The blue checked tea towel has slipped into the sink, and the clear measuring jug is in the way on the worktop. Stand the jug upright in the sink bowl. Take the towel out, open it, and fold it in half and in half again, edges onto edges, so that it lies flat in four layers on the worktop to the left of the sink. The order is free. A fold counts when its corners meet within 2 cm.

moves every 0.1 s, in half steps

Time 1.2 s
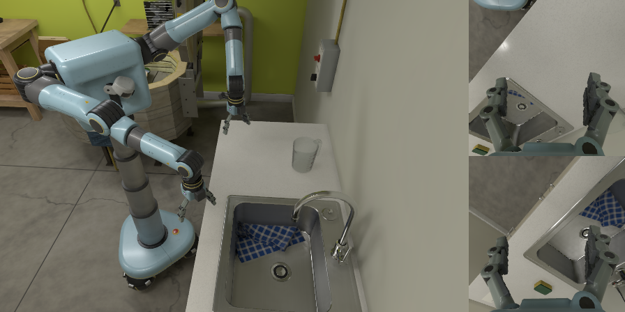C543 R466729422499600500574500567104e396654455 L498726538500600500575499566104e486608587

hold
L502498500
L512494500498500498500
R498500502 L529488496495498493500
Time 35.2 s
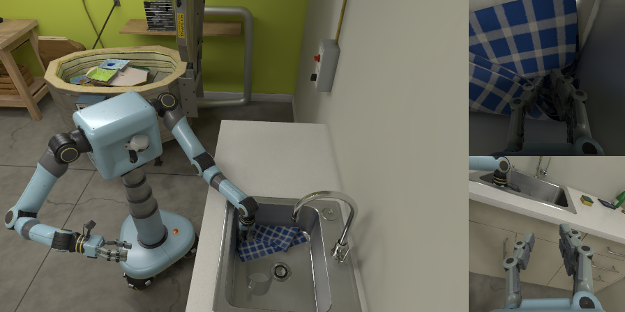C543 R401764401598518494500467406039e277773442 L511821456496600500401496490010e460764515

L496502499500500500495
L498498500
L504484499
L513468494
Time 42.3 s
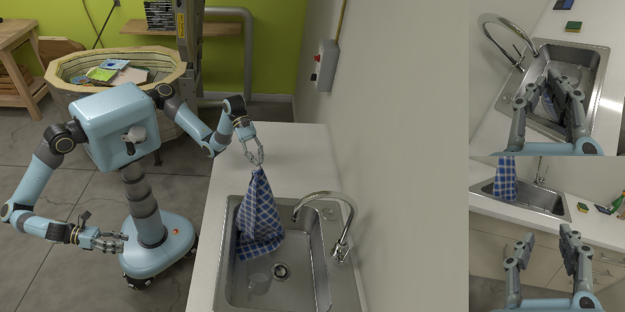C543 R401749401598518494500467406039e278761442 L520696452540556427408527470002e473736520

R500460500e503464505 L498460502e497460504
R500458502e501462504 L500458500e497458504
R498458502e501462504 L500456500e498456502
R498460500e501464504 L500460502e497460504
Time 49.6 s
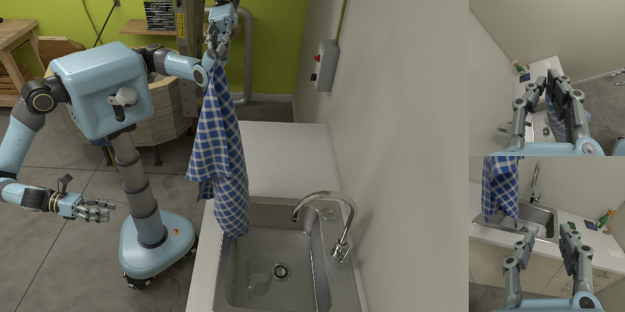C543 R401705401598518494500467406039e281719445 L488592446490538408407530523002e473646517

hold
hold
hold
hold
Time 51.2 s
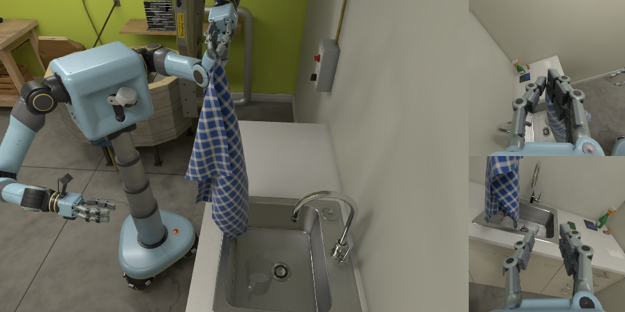C543 R401705401598518494500467406039e281719445 L488592446490538408407530523002e473646517

hold
hold
hold
hold
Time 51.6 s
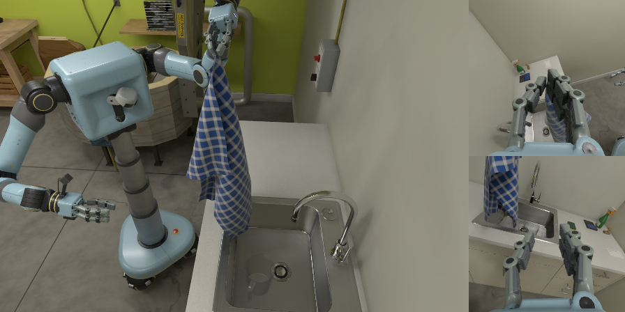C543 R401705401598518494500467406039e281719445 L488592446490538408407530523002e473646517

hold
hold
hold
hold
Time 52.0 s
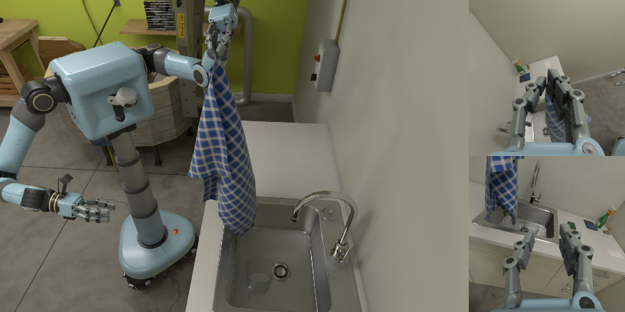C543 R401705401598518494500467406039e281719445 L488592446490538408407530523002e473646517

hold
hold
hold
hold
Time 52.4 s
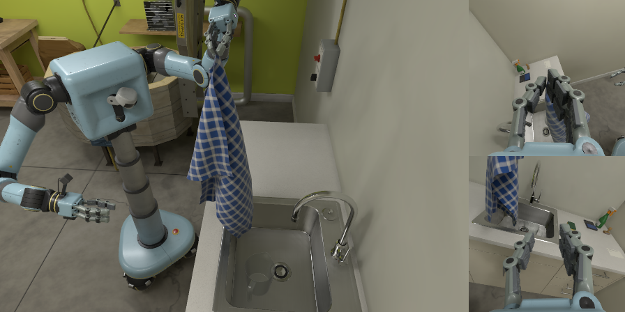C543 R401705401598518494500467406039e281719445 L488592446490538408407530523002e473646517

hold
hold
hold
hold
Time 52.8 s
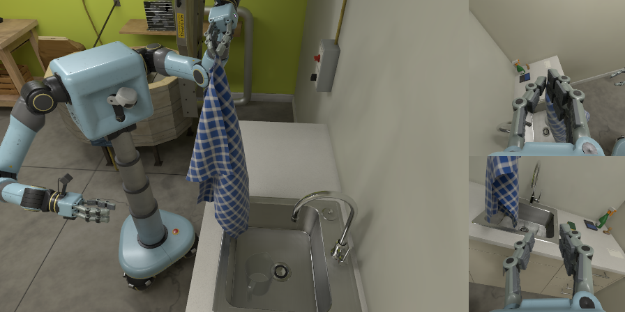C543 R401705401598518494500467406039e281719445 L488592446490538408407530523002e473646517

hold
hold
hold
hold
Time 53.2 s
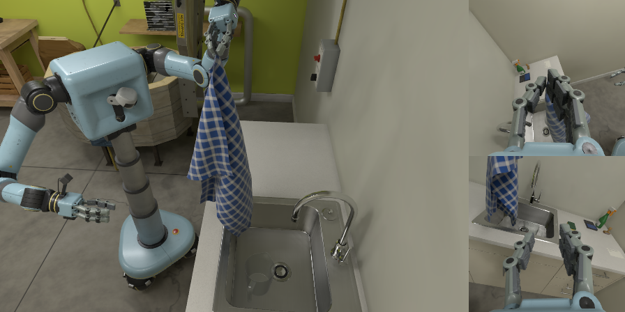C543 R401705401598518494500467406039e281719445 L488592446490538408407530523002e473646517

hold
hold
hold
hold
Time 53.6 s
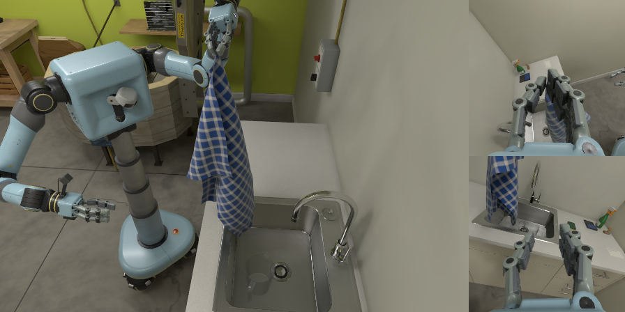C543 R401705401598518494500467406039e281719445 L488592446490538408407530523002e473646517

hold
hold
hold
hold
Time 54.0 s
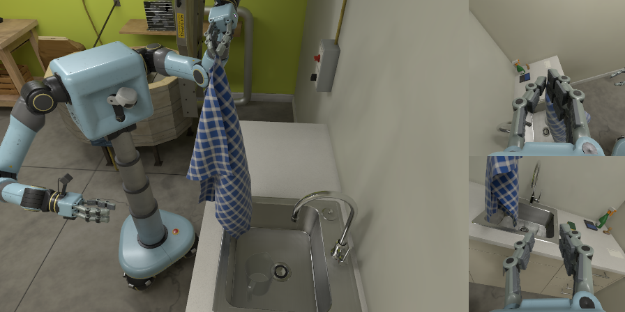C543 R401705401598518494500467406039e281719445 L488592446490538408407530523002e473646517

hold
hold
hold
hold
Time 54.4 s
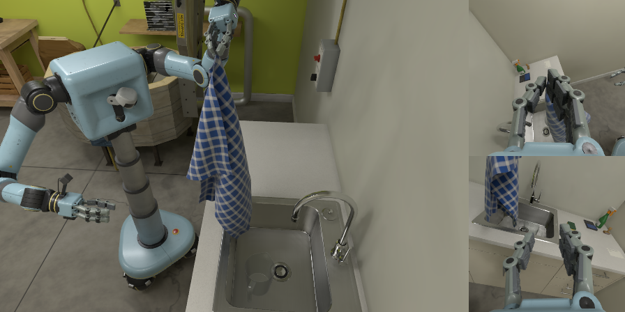C543 R401705401598518494500467406039e281719445 L488592446490538408407530523002e473646517

hold
hold
hold
hold
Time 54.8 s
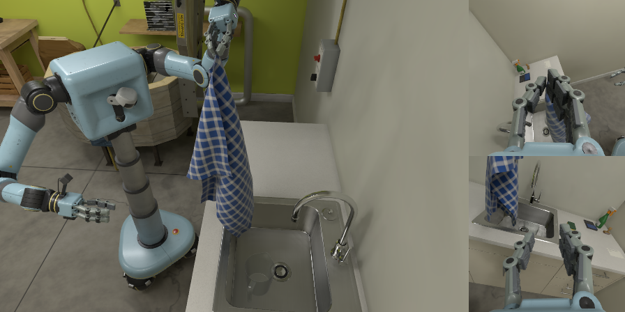C543 R401705401598518494500467406039e281719445 L488592446490538408407530523002e473646517

hold
hold
hold
hold
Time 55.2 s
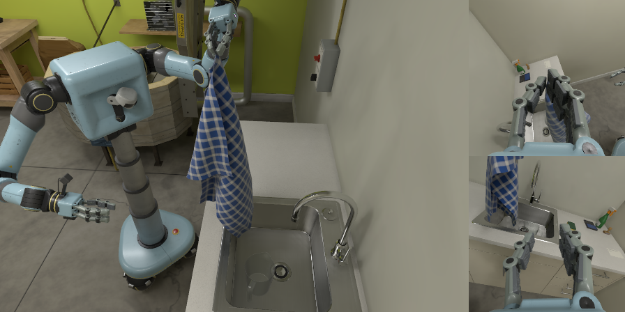C543 R401705401598518494500467406039e281719445 L488592446490538408407530523002e473646517

hold
hold
hold
hold
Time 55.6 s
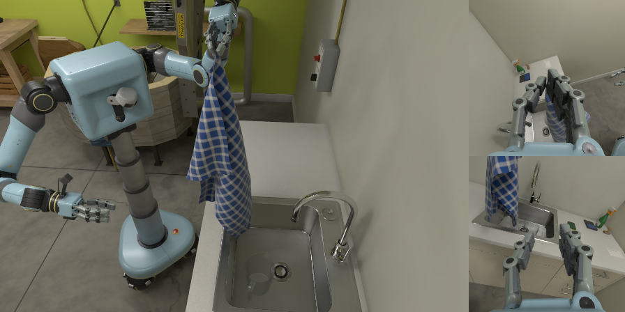C543 R401705401598518494500467406039e281719445 L488592446490538408407530523002e473646517

hold
hold
R510520514505494493500 L492496497
R521542525512488486500 L487494490
R524552530514486484500 L484494488
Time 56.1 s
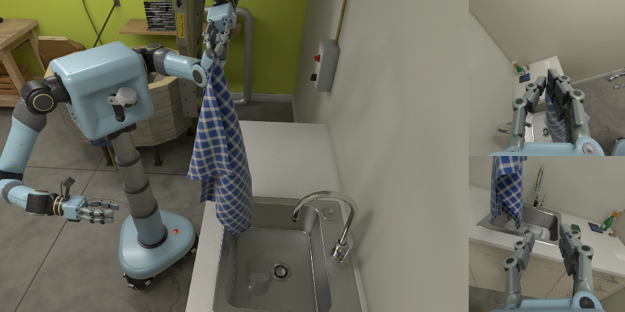C543 R404710404599513499503471404039e285724449 L487592445490538408407530523002e472646516

R524552530514486484500 L484494488
R524552530514486484500 L485494490
R522552531514486484500 L485494490
R522552531514486484500 L486494488
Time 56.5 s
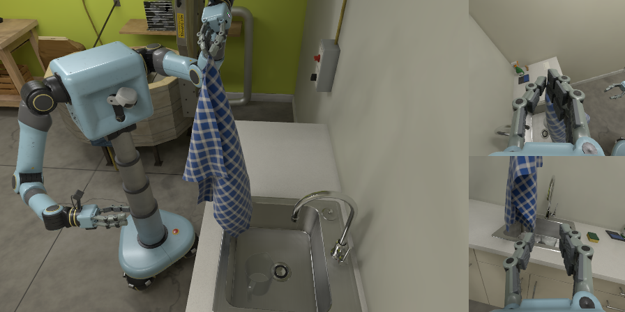C543 R409721410599499510510481402039e296734459 L484591443490538408407530523002e470645514

R524552530512486486500 L484494488
R524552528512486486500 L484494488
R524552530514486484500 L484494488
R524552530514486484500 L485494490
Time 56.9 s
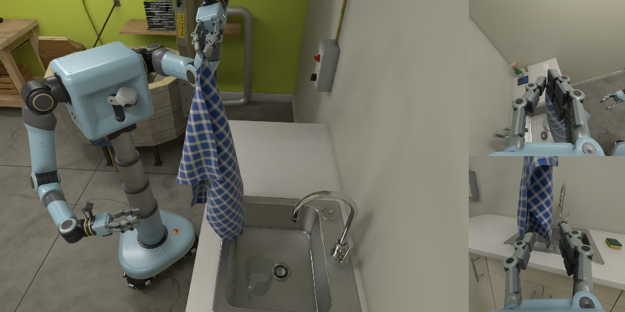C543 R414733417597485520518489402039e307740466 L480590439490538408407530523002e467644512

R524552530514486486500 L485494490
R524552530514486486500 L484494488
R524552530514486486500 L486494488
R524550530512486486500 L491496495
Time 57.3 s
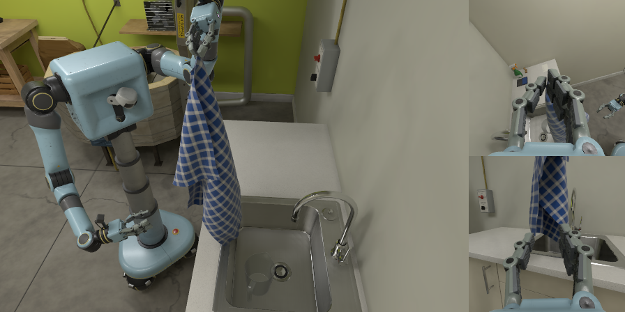C543 R420744423592471527527497404039e320742469 L477589437490538408407530523002e465643510

R524548528512486488500
R516530518507490493500 L500498502
hold
hold
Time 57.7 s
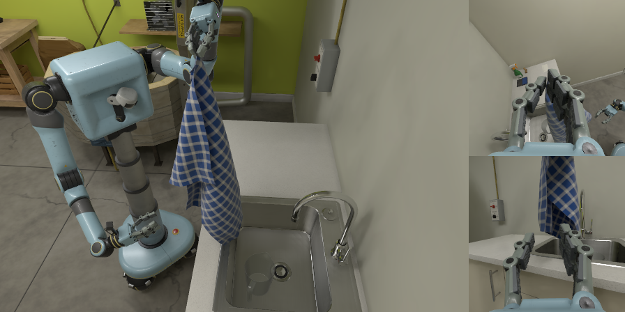C543 R423751427587463531534500406039e329741467 L477589436490538408407530523002e464642510

hold
hold
hold
L502500502
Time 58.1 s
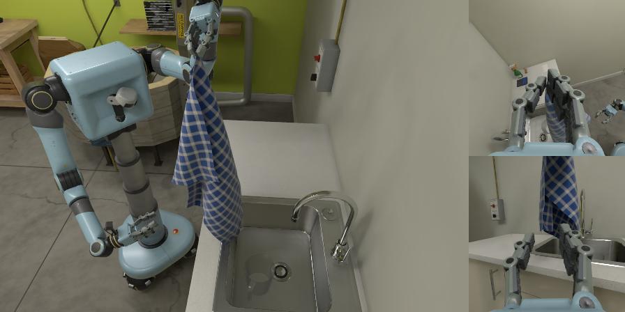C543 R423751427588463531534500406039e329741467 L477589437490538408407530523002e464642510

hold
hold
hold
hold
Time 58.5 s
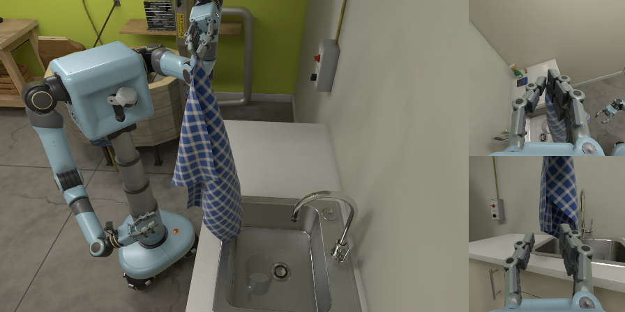C543 R423751427588463531534500406039e329741467 L477589437490538408407530523002e465642510

hold
hold
hold
hold
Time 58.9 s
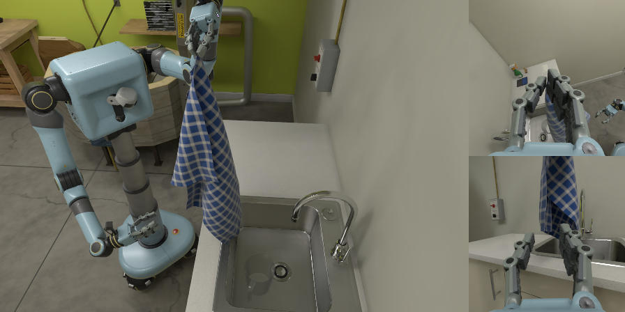C543 R423751427588463531534500406039e329741467 L477589437490538408407530523002e465643510

hold
hold
hold
hold
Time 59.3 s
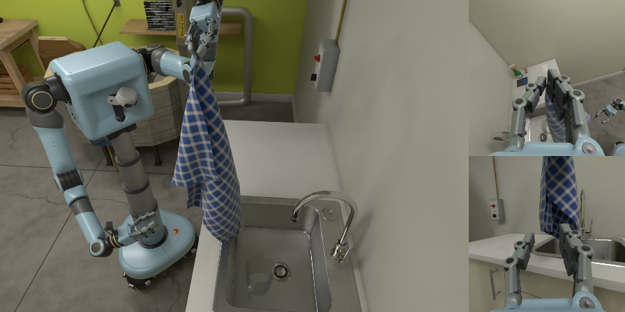C543 R423751427588463531534500406039e329741467 L477589437490538408407530523002e465642510

hold
hold
hold
hold
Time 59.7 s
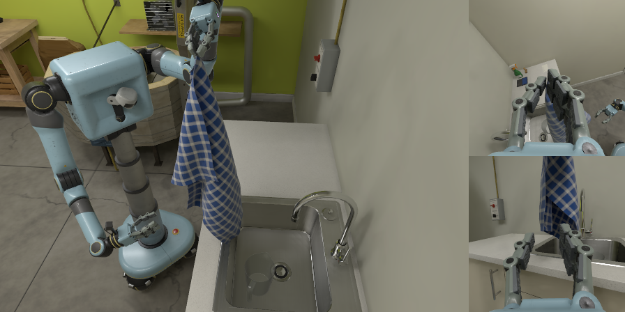C543 R423751427588463531534500406039e329741467 L477589437490538408407530523002e465642510

hold
hold
hold
R504500503
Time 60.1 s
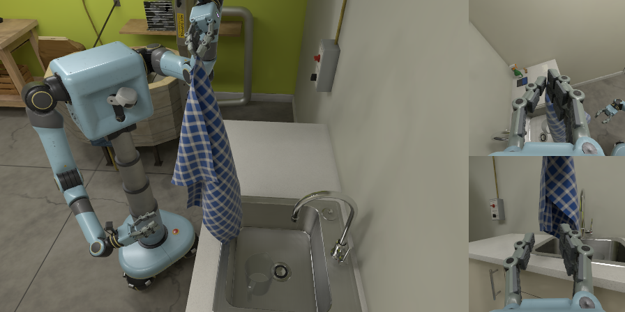C543 R423751427588463531534500406039e329741467 L477589437490538408407530523002e465642510

R525502512500496500500
R549502523500492498500
R561502527500490498500
R561504527500488500497
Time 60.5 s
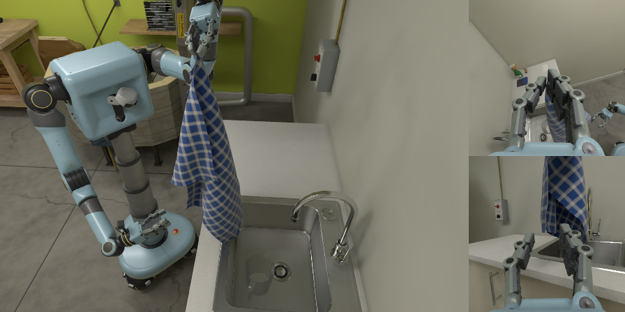C543 R434752432585462537540500408039e338739466 L477589437490538408407530523002e465642510

R557502526500488502500
R553500526500490500500
R549496523498492500500
R545492523498496500500
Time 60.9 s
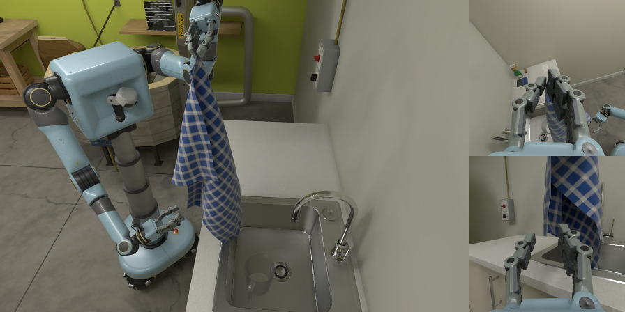C543 R445751437582462543546499411036e350734463 L477589437490538408407530523002e465643510

R542490520498498498500
R538486520
R534484519
R530486516
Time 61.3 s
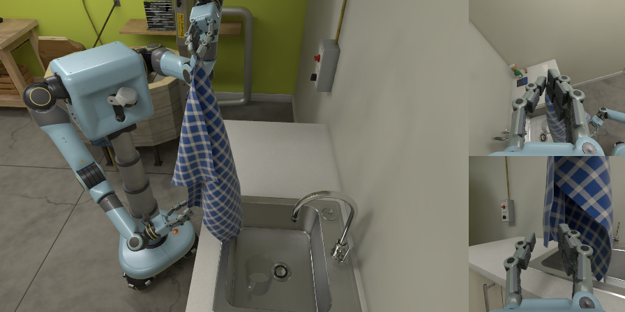C543 R454749442581461543547499411036e356731464 L477589437490538408407530523002e465643510

R519490511
R505496505500500498500
hold
hold
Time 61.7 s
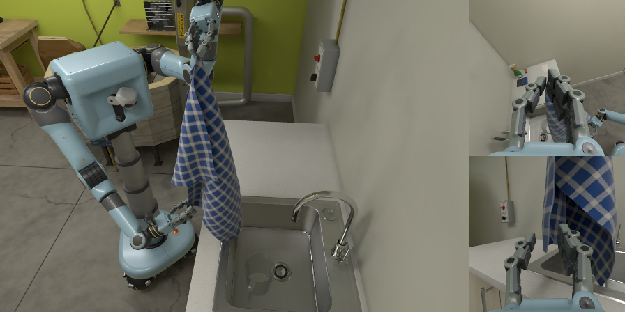C543 R455748442581460543546498411036e358730464 L477589437490538408407530523002e465643510

hold
hold
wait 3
R500496502500500500482
R500496502500500500464
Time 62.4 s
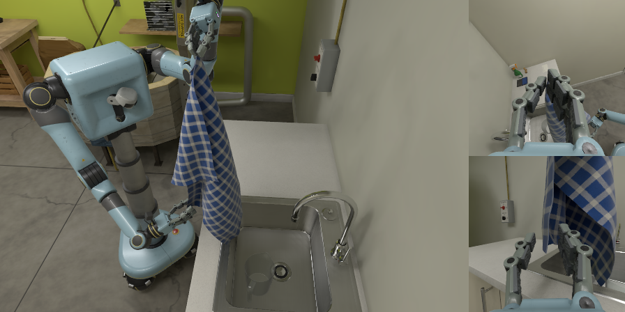C543 R455748442581460543546498411034e358731464 L477589437490538408407530523002e465642510

R500496502
R502496502
hold
R500498500
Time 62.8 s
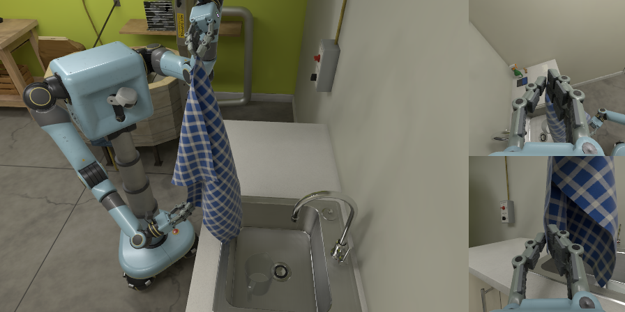C543 R456747443581460543546498411002e358731465 L477589437490538408407530523002e465642510

hold
hold
hold
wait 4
R498496500495496503500 L514500512501498504500
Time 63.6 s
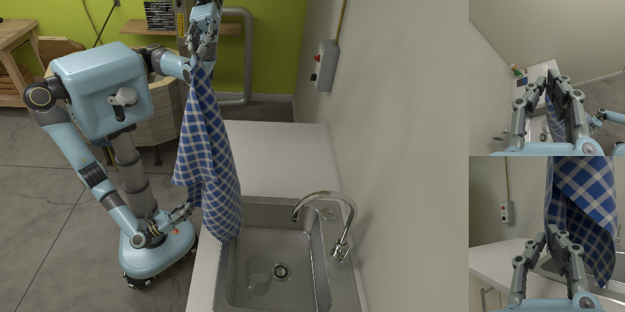C543 R455747443581461544547498412002e358731465 L477589437490538408407530523002e465642510

R496492497493492505500 L530500527503496508500
R498488498493492507500 L542498534505494511500
R498484498495494507500 L543498537506492513500
R496480497495496509500 L545500539506492515500
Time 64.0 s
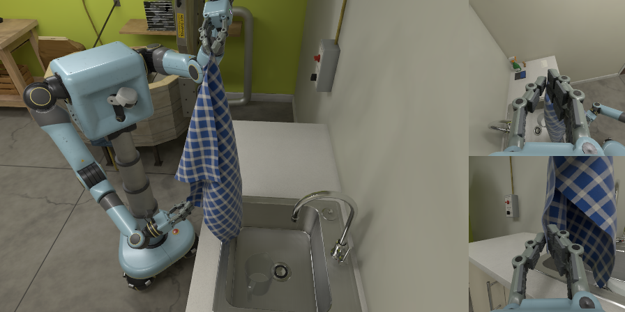C543 R455744442581468550551497414002e356731464 L486589444491540409404520519002e469641515

R497476495493496509500 L549502541506492517500
R499472494492496511500 L552502546506490517500
R499468494492498513500 L556502548506490517500
R499464494492498513500 L557502551503490519500
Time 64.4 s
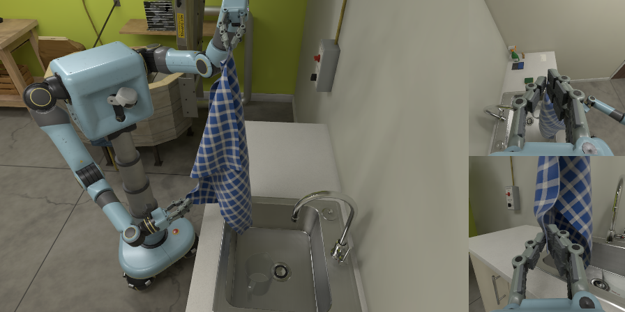C543 R455738440582479553553497415002e354733465 L498590454491543410401507513002e475639522

R501460494492498513500 L559502555503490521500
R503452494492500513500 L564504558503490521500
R503442492492500513500 L568508560503490523500
R506428489492500515500 L567510564501490522500
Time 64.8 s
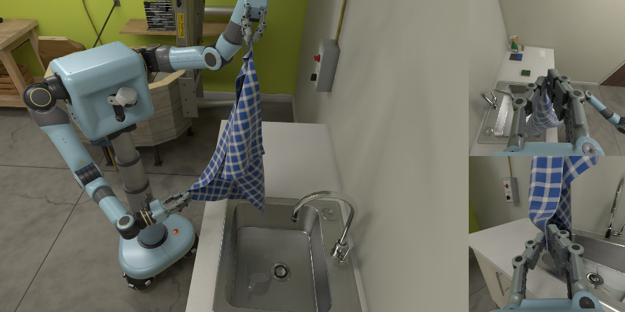C543 R456727438584491554554497416002e353734465 L513591467490543410401489506002e481637532

R508418485492500515500 L569512567499490522500
R510410485492498515500 L571514567499490524500
R512406484492498515500 L571518567499490524500
R510418485492500511500 L558516557497492520500
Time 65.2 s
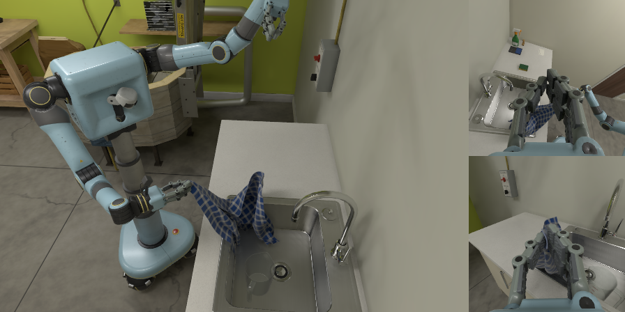C543 R458708435584505555555498416002e358729460 L528595481489540409404472499000e487636543

R505458493495500505500 L530508531
L505500507500498502500
R496498499 L494498497
hold
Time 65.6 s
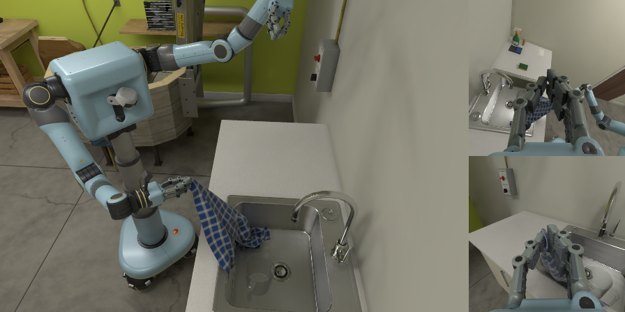C543 R458705434584506555555498416002e359727458 L530595483489539409405469498000e488636547

hold
hold
hold
hold
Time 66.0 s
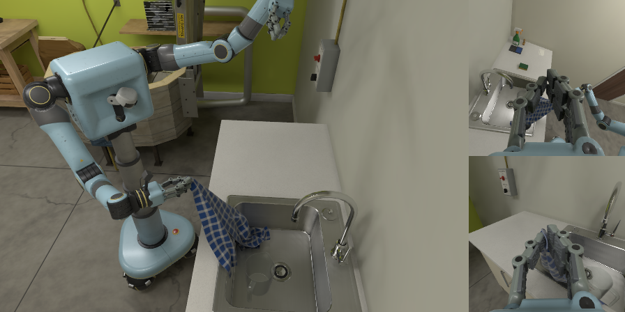C543 R459705434584506555555498416002e359727458 L530595483489539409405469498000e488636546

hold
hold
hold
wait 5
R504482501497498504500 L505518507496502499507
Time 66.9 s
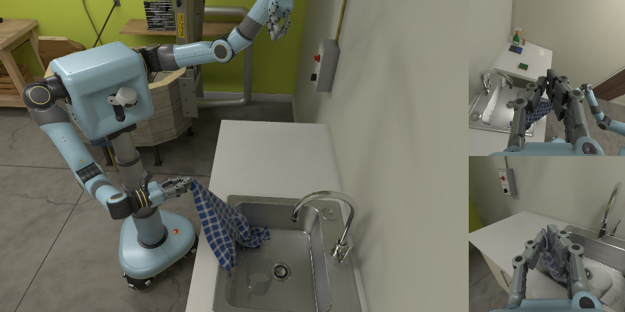C543 R459705434583507555555498416002e359727458 L530596483489538408405470499000e488636546

R508466499495498505500 L512540514492506497508
R512458500495498507500 L519554519492508497500
R514454500495496507500 L519560521492508497506
R514448500495496509500 L515562520490508497500
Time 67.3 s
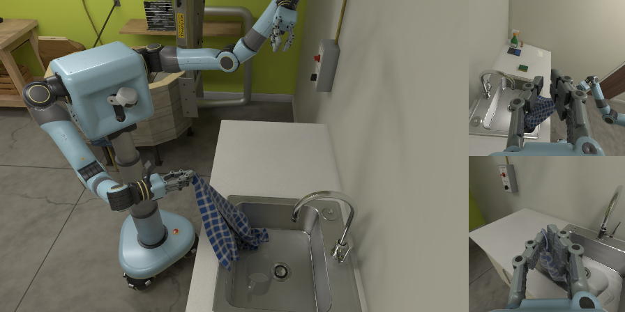C543 R462695434582514556557498418002e364722455 L534608487485533407404472505012e492648551

R512444500495496509500 L515568520490508497505
R514440500495498509500 L517574523490508497500
R516436500493498509500 L517580523490510497506
R516430500493496509500 L515584522490510497500
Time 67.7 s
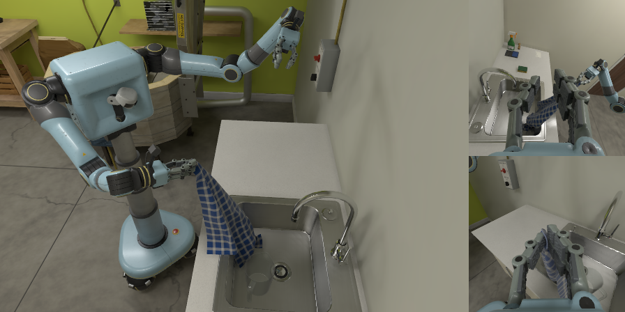C543 R465682434579522557559498419002e372712450 L538624491480527406404476513023e495664560

R514426500493496509500 L513588522490508497507
R512424500495498507500 L509592522490508497500
R510422501495498507500 L507594521488510496507
R510420501493498509500 L503596521488510498500
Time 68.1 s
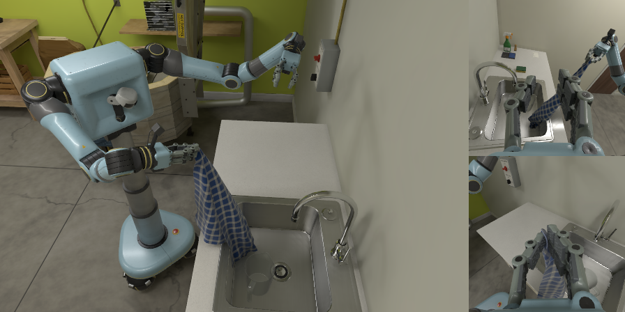C543 R468665434576530558561499421002e379698445 L540645496475520405404480522035e494679570

R508418501493498507500 L501600518490510499505
R504418501495498507500 L498602514490510499500
R502416500495498505500 L494604511490510499500
R500414500495498503500 L488604510488508498500
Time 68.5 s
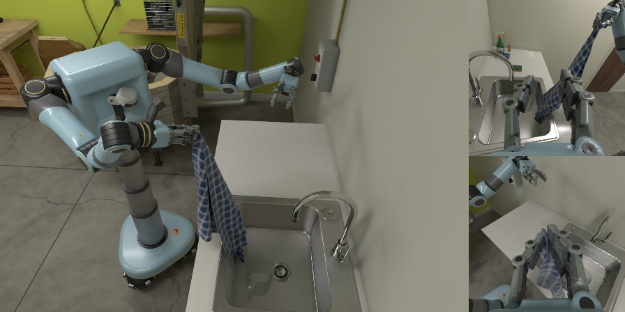C543 R470647434573537558562499422002e384681441 L540667498468512406406483530040e490691578

R498416502497498504500 L484602510488508500500
R496418501497500504500 L482600512488508500500
R496418501498500502500 L480600509488508500500
R496418501 L477598509488506500500
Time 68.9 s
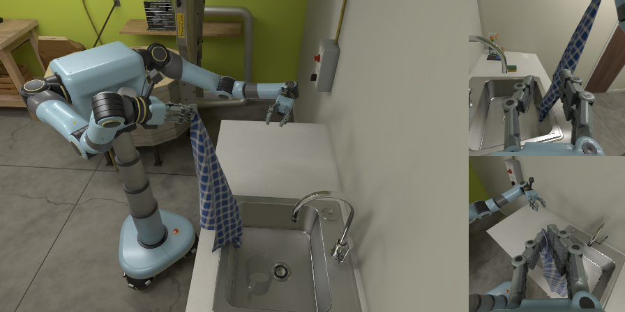C543 R469630434571540558563499423002e385664438 L536690500463502407408486537040e485701582

R498420502 L475596508490506499500
R495424503 L473592508490504499500
R495426505500500498500 L471588508490504501500
R495430505501500496500 L469584508490504501500
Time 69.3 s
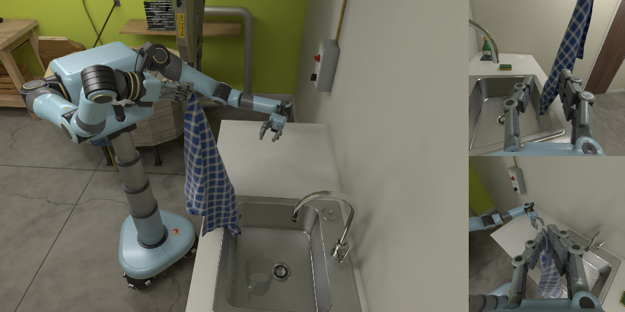C543 R469613435571539558563499423002e384648438 L531710502460495408409490540040e480709583

R495432505 L469580506490502499500
R493438505503502496500 L469574504492502499500
R493442505503502494500 L469570504492502499500
R493446505 L469564502492500499500
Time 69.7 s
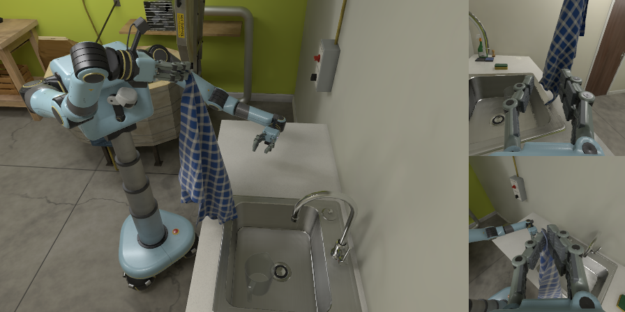C543 R468600436573536558563498422002e382635440 L525726503459488410409493542040e475716581

R493450505503500496500 L472558500492500499500
R493454505503502496500 L474552500494500497500
R495462503503502496500 L476542501494500497500
R496478501 L486524500
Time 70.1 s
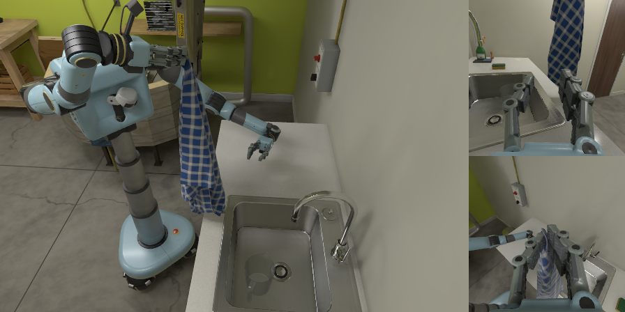C543 R467592436574534558562498422002e379625442 L520737503459484410409497542040e471720579

R498492502500500498500 L496508501
L500500500500500500500
hold
L498498500
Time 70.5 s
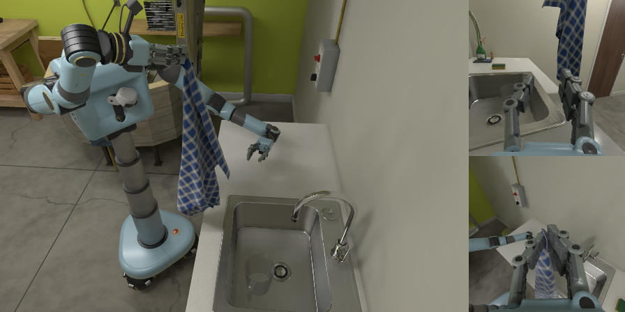C543 R467591436574533558562498422002e379624442 L520737502459484410409497542040e471720578

hold
hold
hold
hold
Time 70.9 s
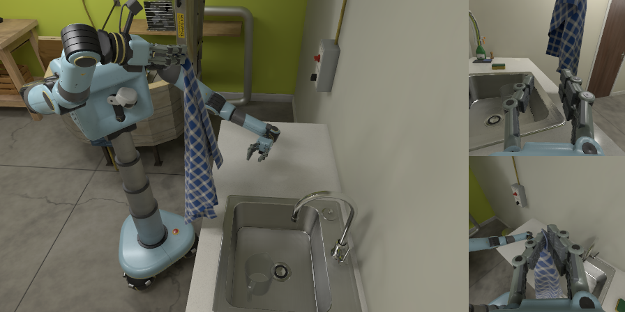C543 R467591436574534558562498422002e379624442 L519737502459484410409497542040e471720578

hold
hold
hold
hold
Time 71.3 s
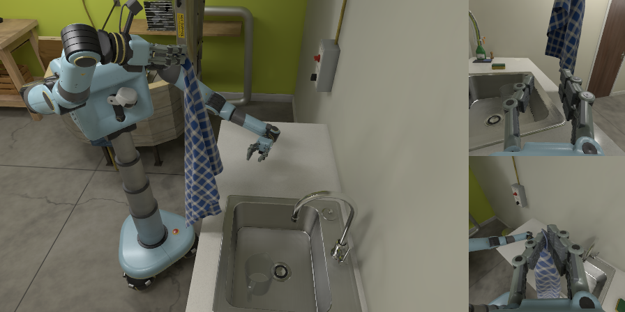C543 R467591436574534558562498422002e379624442 L519737502459484410409497542040e471720578

hold
hold
hold
hold
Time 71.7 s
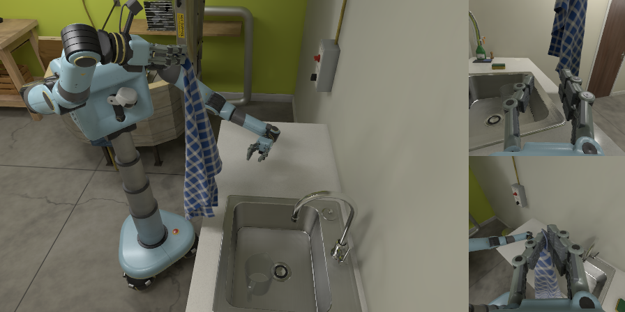C543 R467591436574534558562498422002e379624442 L519737502459484410409497542040e471720578

hold
hold
hold
hold
